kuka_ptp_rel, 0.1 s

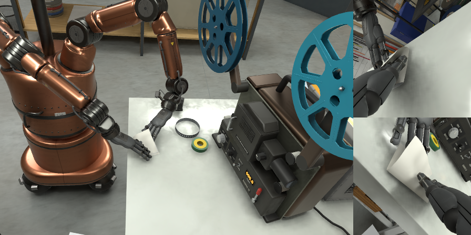R joints -35 89 18 45 -22 32 -36, 473 344 754, 10 -5 -99, 14 99 -4, 25, tips 47 87 62, 22 121 80, 3 129 85, -15 122 82. L joints 60 36 3 103 -125 -39 30, 365 468 743, 16 4 -99, -77 64 -10, 25, tips 47 -87 63, 23 -120 82, 4 -129 85, -15 -121 82. Torso joints 20. Camera 1138 371 1579, -72 15 -68, 10 99 11

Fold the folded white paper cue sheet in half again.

R: GRIP(24.5)
L: GRIP(9.9)
L: SET_index({index_x -1.0, index_y -0.6, index_z 0.3})
